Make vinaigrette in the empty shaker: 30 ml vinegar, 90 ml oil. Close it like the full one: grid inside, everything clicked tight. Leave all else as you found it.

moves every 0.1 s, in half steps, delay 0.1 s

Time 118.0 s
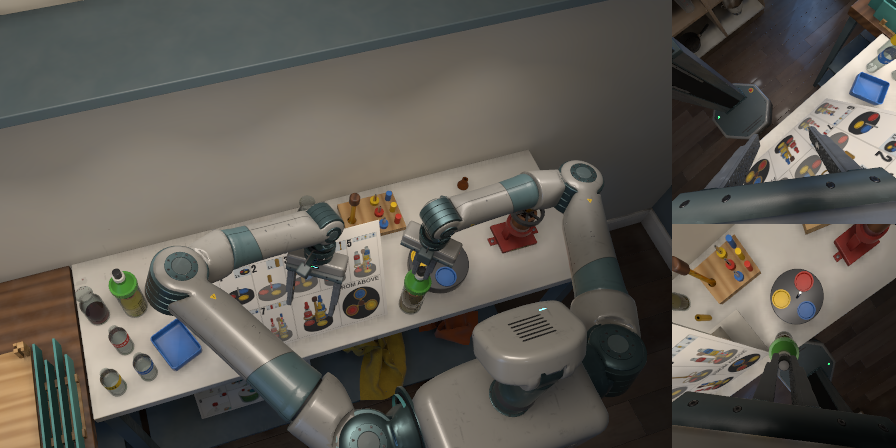C561 R569870420500600500589500455019e649810446 L502866395492595470403500526090e443774367

hold
hold
hold
hold
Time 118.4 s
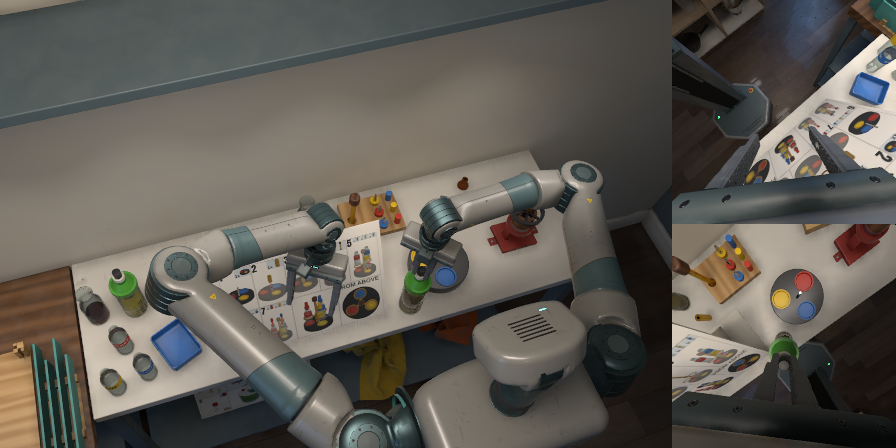C561 R569870420500600500589500455019e649810446 L502866395492595470403500526090e443774367

hold
hold
R502500496
R502504496
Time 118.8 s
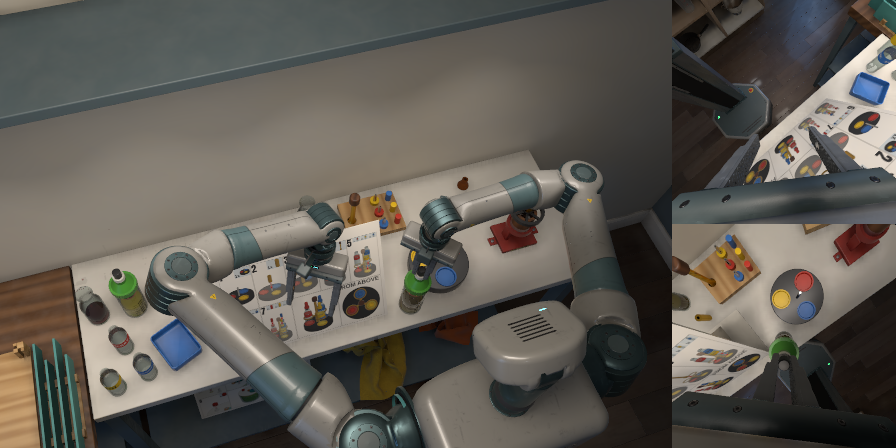C561 R569870420500600500589500455019e649810446 L502866395492595470403500526090e443774367

R501506498
R501504498
hold
R501500498500500500524
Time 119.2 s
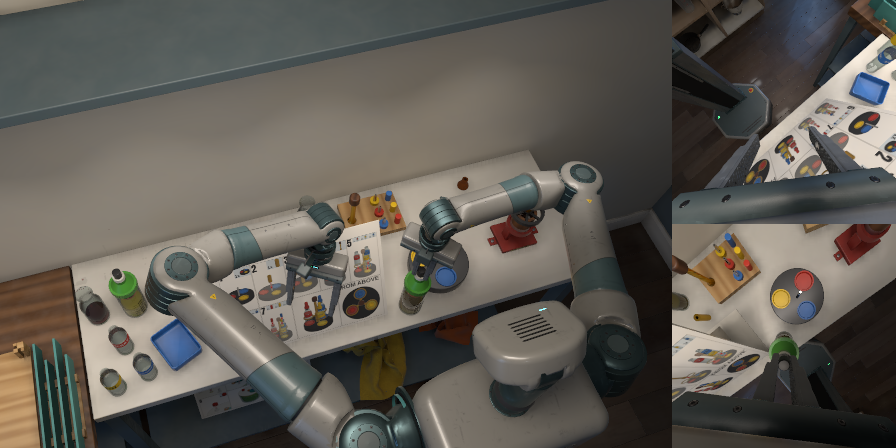C561 R569871420500600500589500455019e650811446 L502866395492595470403500526090e443774367

hold
hold
hold
R502496496
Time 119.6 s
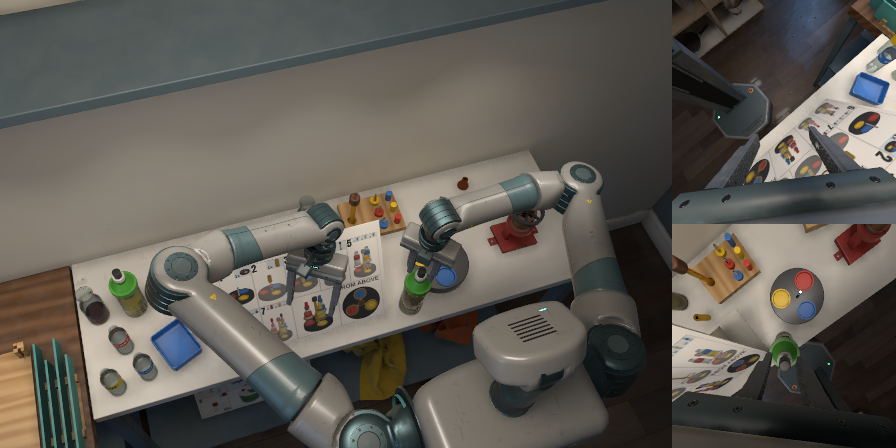C561 R569871420501600500589499455043e649811446 L502866395492595470403500526090e443774367

R502480496
R502462496
R501442498
R501426498
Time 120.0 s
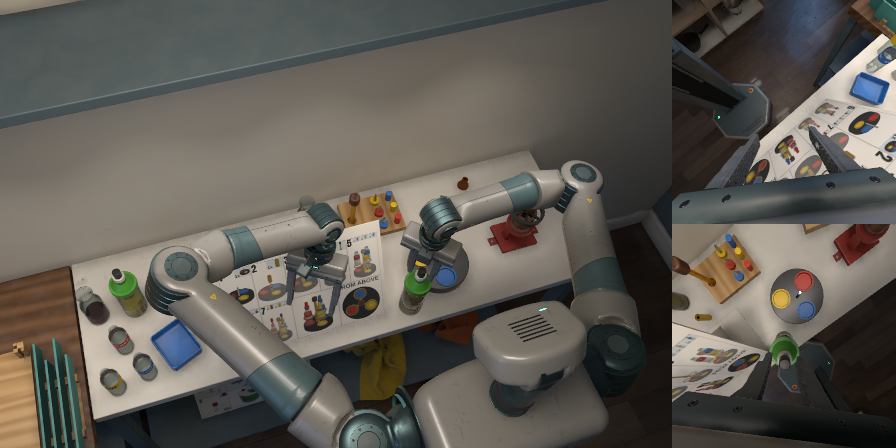C561 R569869420500600500589500455043e649810446 L502866395492595470403500526090e443774367

R501408498
R501394498500500500540e494416508
R504400497500500500540e497412505
R502414496500500500539
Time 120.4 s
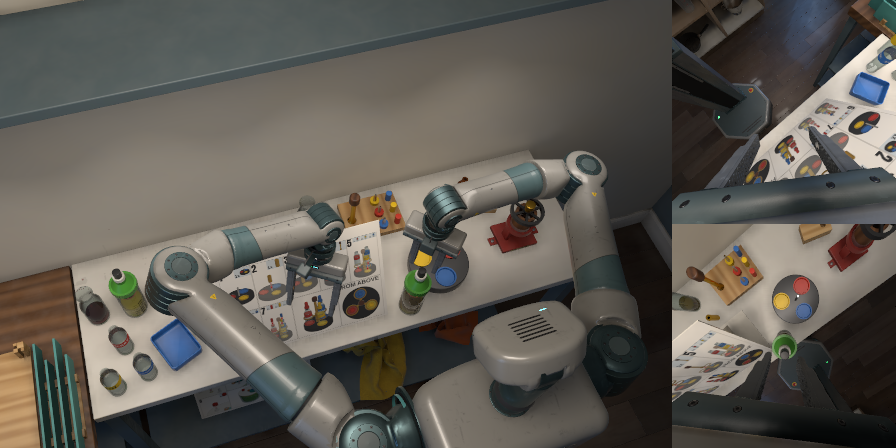C561 R569856420500600500589500455061e648801447 L502866395492595470403500526090e443774367

R502444496
hold
hold
hold
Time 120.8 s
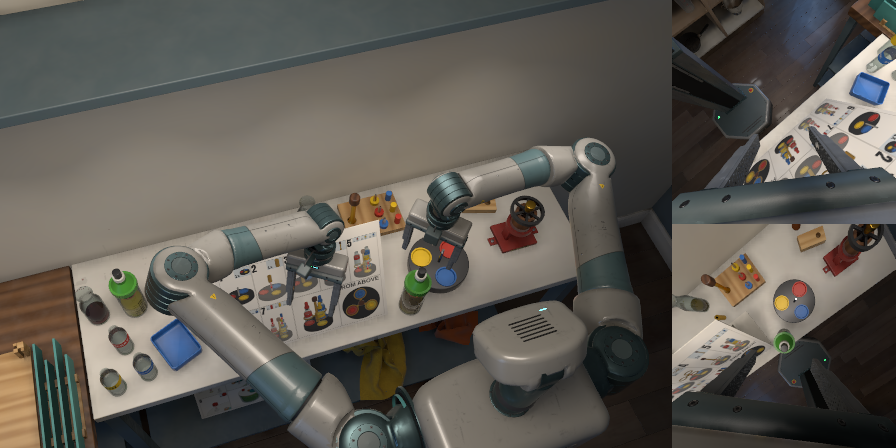C561 R569845420500600500589500455100e648791448 L502866395492595470403500526090e443774367

hold
hold
hold
hold
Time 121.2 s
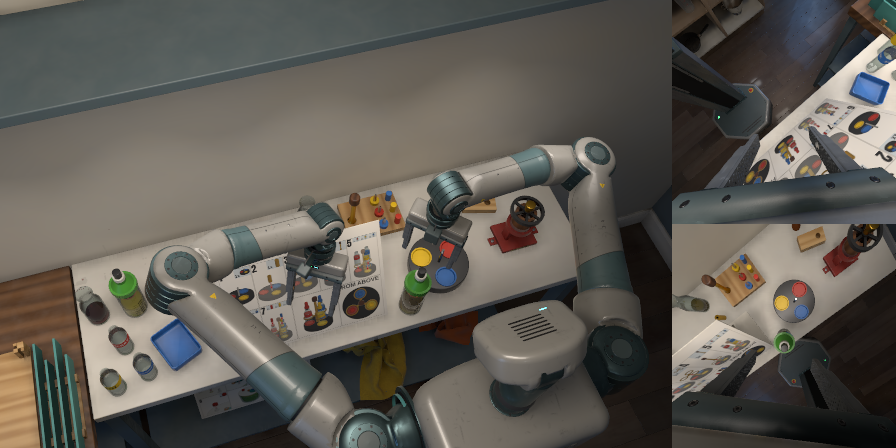C561 R569845420500600500589500455100e648791448 L502866395492595470403500526090e443774367

hold
hold
hold
hold
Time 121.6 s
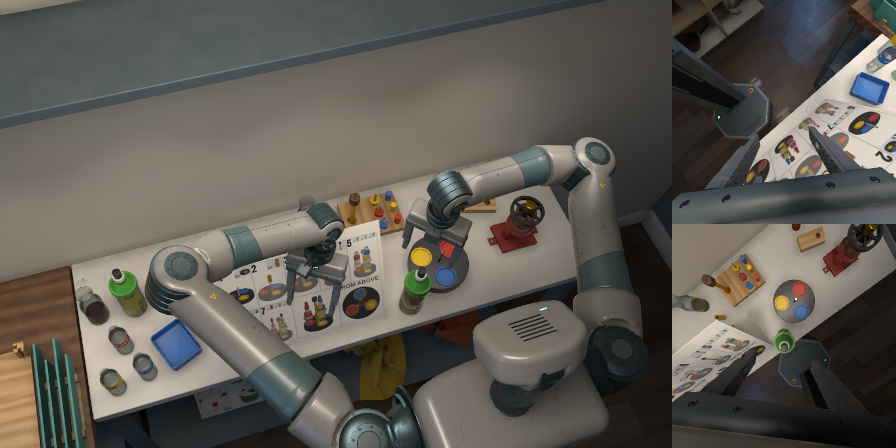C561 R569845420500600500589500455100e648791448 L502866395492595470403500526090e443774367

hold
hold
hold
hold
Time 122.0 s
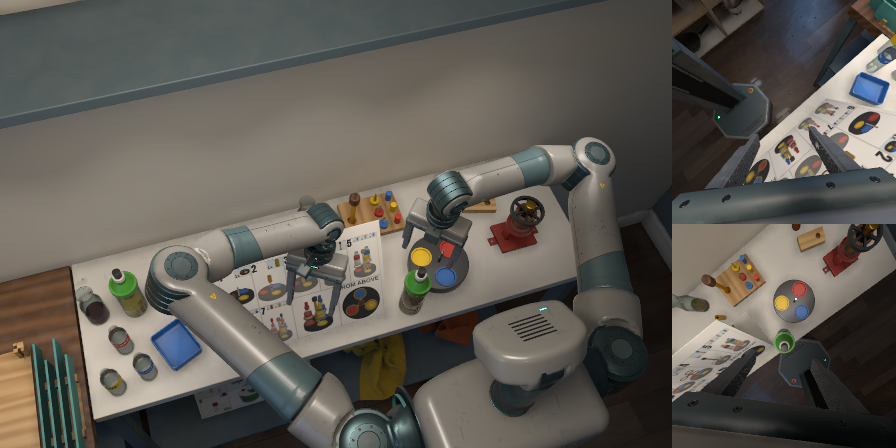C561 R569845420500600500589500455100e648791448 L502866395492595470403500526090e443774367

hold
hold
hold
hold
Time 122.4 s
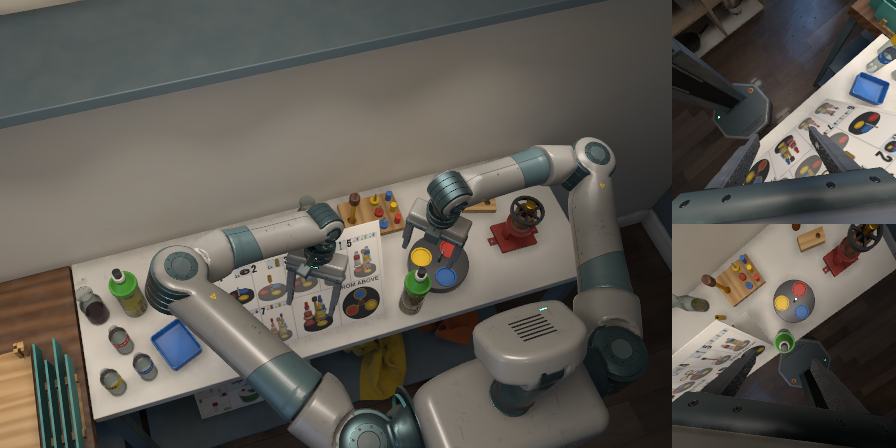C561 R569845420500600500589500455100e648791448 L502866395492595470403500526090e443774367

done
